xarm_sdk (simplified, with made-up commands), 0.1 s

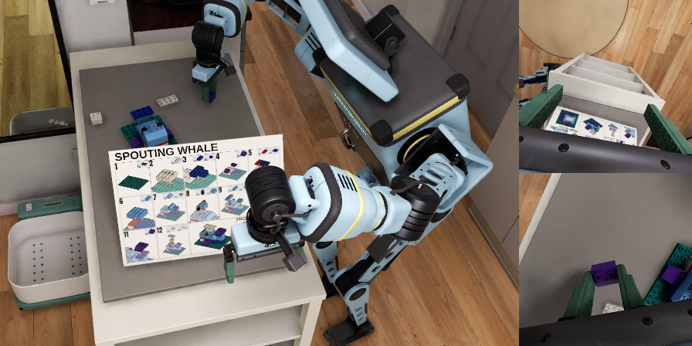R 408 -370 127, -2 0 -100, 76 64 -1, 30. L 583 395 379, 0 0 -100, 100 -10 0, 110. Base. Camera 872 918 1296, -30 -60 -74, -92 39 6
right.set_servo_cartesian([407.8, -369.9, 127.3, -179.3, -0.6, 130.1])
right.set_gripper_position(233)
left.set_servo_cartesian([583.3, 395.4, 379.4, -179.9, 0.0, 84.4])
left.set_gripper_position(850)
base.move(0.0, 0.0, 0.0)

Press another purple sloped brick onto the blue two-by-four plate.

right.set_servo_cartesian([437.9, -374.9, 130.3, -179.6, 0.0, 111.6])
right.set_gripper_position(3)
left.set_servo_cartesian([583.4, 395.5, 379.9, -180.0, 0.1, 84.4])
base.move(0.0, -0.1, 0.0)
